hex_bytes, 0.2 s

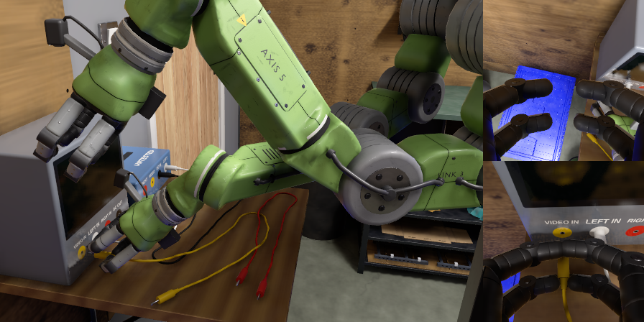R -229 414 606, -77 62 17, 22 0 98, 0, tips 18 -5 131, 18 4 132, -18 11 131, -18 -12 130. L -200 191 461, -60 80 4, 6 -1 100, 19, tips 18 18 130, 18 -17 131, -18 -18 130, -18 18 131. Base. Camera 1324, 0 38 92, 100 -1 0

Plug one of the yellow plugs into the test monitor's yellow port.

8247F282B800800800FFF800800800800800800800800800800800800800800800800800800D89800800800800800800800800800800800800800800800
